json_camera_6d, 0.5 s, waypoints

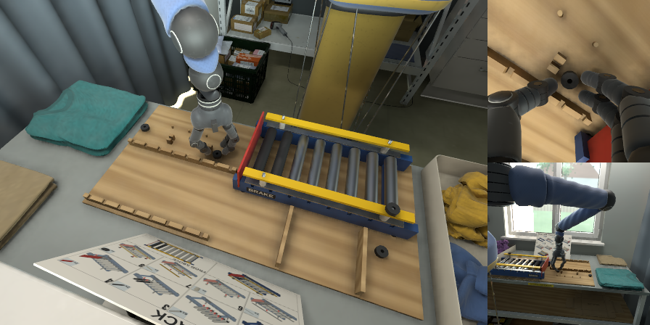R -87 -46 772, -1 59 81, 96 -21 16, 31, tips 0 -28 177, 15 26 178, -15 26 178. Base. Camera 653, 0 -59 -81
{"arm": {"position": [-0.087, -0.046, 0.772], "rotation": [-0.265, -0.782, 0.564, 0.964, -0.209, 0.163], "gripper": 0.031, "thumb": [0.000, -0.028, 0.177], "index": [0.015, 0.026, 0.178], "middle": [-0.015, 0.026, 0.178]}, "base": [0.000, 0.000, 0.000]}

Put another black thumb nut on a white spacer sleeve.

{"arm": {"position": [-0.087, -0.032, 0.792], "rotation": [-0.265, -0.779, 0.568, 0.964, -0.209, 0.163], "gripper": 0.031, "thumb": [0.000, -0.028, 0.177], "index": [0.015, 0.026, 0.178], "middle": [-0.015, 0.026, 0.178]}, "base": [0.000, 0.000, 0.000]}
